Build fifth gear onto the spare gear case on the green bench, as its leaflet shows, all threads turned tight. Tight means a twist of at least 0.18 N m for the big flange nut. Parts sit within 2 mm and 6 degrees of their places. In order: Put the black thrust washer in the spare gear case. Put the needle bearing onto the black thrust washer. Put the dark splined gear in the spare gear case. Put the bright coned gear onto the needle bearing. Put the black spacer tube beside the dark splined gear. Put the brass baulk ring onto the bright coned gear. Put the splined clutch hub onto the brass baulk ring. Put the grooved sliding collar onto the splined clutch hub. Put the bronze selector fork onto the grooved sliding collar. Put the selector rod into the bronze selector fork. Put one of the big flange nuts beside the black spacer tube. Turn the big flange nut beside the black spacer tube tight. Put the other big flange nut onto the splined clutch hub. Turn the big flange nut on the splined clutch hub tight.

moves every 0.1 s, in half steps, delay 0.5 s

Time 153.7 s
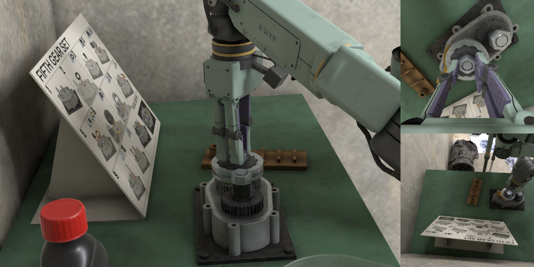C523 R510599468500600500441501420029e559567398

R500500500500428500500
R501498498500396500500e535452509
R500500500500386500500e522472505
R500500500500386500500e510486503
R500500500500384500500e504494501
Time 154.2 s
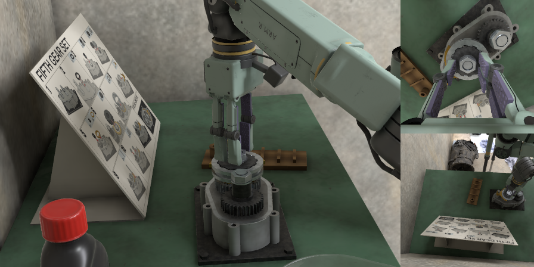C523 R510598468500600500441501420039e559567398

R500498500500388500500e498504499
R500500500500386500500e496508499
R498500499499386502500e496506499
R500500500499384502500e498502499
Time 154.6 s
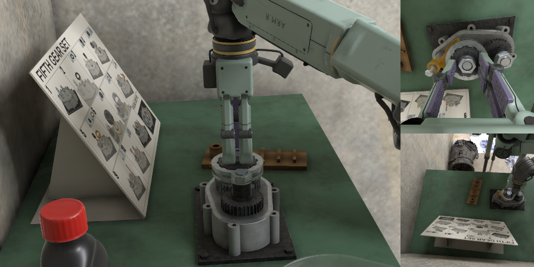C523 R510598468500600500504500400039e565559399

R500500500500386500500e500498500
R500500500500386500500e504494501
R500500500500386500500e503498500
R500500500500384500500e498504499
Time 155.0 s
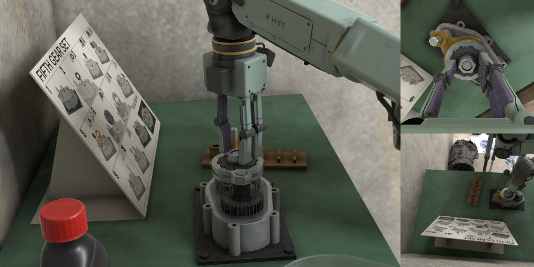C523 R510598468501600500579500439039e565558399

R500498500500386500500e498504499
R500498500500384500500e501500498
R500500500500388500500e500500500
R500500500499384502500e498502499
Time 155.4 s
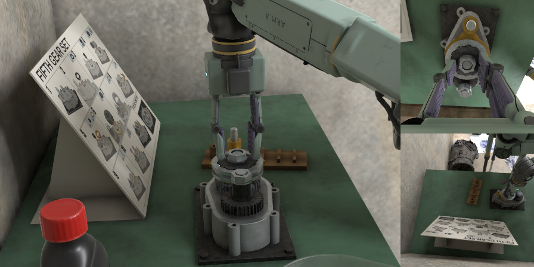C523 R510598468500600500598500521039e565558400

R500500500499384502500e500500500
R500500500500386500500e500500500
R500500500500386500500e500500500
R500500500500384500500e500500500
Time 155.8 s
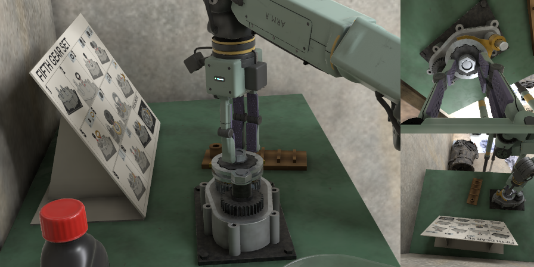C523 R510598468501600500546500589039e565558399

R500500500500384500500e503498500
R500500500500386500500e500500500
R500500500500410500479e498504499
R500502500500458500500
